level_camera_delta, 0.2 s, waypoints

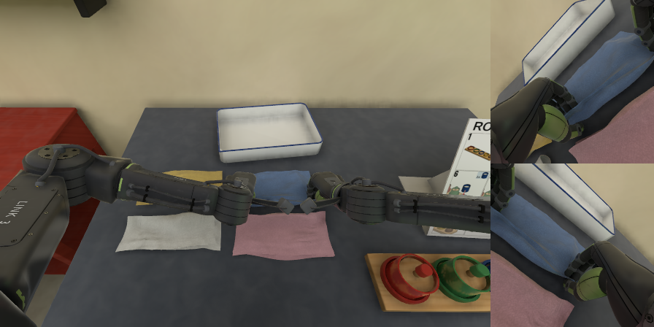R 193 556 333, -2 100 9, -13 -9 99, 3, tips 15 37 124, 21 56 125, 4 55 125, -13 50 121, -28 52 110. L 6 554 331, 1 100 9, -12 9 -99, 25, tips 15 -25 125, 21 -64 125, 4 -65 125, -13 -66 122, -27 -67 109. Base. Head 0 50. Camera 572, 0 77 64, 100 0 0

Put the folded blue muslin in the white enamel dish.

R500500501500500500501t500500500i500500500m500500500r500500500l500501500 L499503503501500500492t501488497i499503499m500500499r500504500l500503500 B500500500
